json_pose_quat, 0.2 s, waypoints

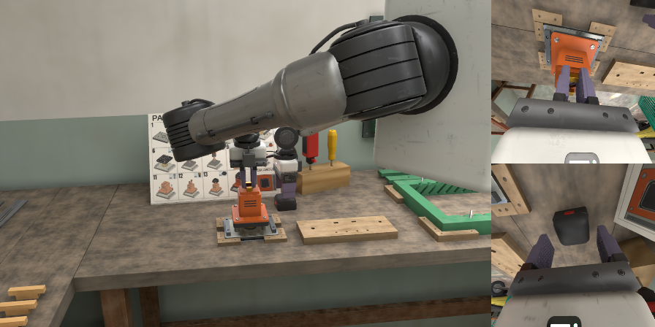R 579 -191 60, 0 0 -100, 84 -54 0, 73. L 553 -16 140, 0 0 -100, -61 -79 0, 15. Base. Camera -254 717 564, 70 -63 -32, -67 -74 -2
{"right": {"position": [0.579, -0.191, 0.060], "rotation": [0.002, -0.877, -0.480, -0.001], "gripper": 0.073}, "left": {"position": [0.553, -0.016, 0.140], "rotation": [0.000, 0.946, -0.323, -0.001], "gripper": 0.015}, "base": [0.000, 0.000, 0.000]}

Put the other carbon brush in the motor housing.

{"right": {"position": [0.579, -0.191, 0.059]}, "left": {"position": [0.552, -0.015, 0.140], "rotation": [-0.003, 0.946, -0.323, -0.003], "gripper": 0.025}, "base": [0.000, 0.000, -0.001]}
